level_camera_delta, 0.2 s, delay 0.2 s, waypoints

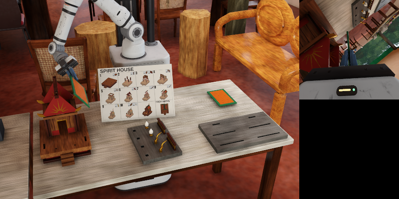R -404 820 1553, 52 47 -72, 80 -56 22, 5. Base. Camera 1105, -1 52 85, 100 2 0

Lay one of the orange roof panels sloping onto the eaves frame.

R454510502494502495495 B501500499
